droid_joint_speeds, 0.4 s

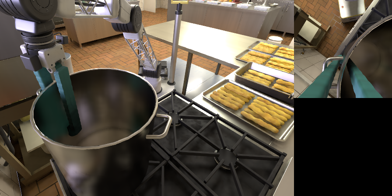R joints 13 38 41 -5 101 2, 999 -253 145, -1 -9 -100, 27 96 -9, 5. Torso joints 153. Camera 1361 63 589, -78 -7 -63, -8 100 -1

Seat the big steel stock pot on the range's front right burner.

[-0.07, -0.04, 0.18, -0.17, -0.15, 0.04, 1.00, -0.001]
